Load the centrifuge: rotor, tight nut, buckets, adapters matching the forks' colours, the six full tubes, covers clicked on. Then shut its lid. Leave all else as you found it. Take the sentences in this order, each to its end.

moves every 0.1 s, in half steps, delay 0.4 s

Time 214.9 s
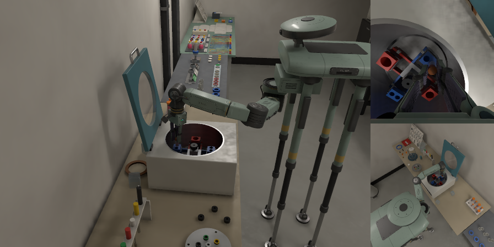C530 R489706567497600500440499580020e577663546

hold
hold
R500476504
R501452513500498500500
R498438540500494500500
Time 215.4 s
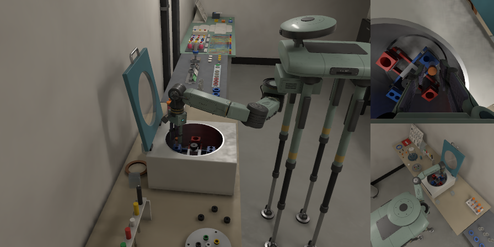C530 R489706567497600500440499580033e577663546

R498442567500488500500
R496458591500484500500
R497478604502482499500
R496494611502482499500
R496504611502482499500
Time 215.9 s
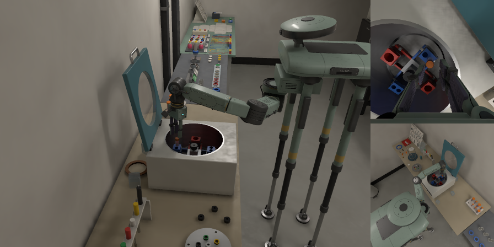C530 R489697573497600500438499578033e574657549

R498510610500484500500e458496534
R498512610502484499500
R496512611502482499500
R497510609502482499500
R496510611500482500500
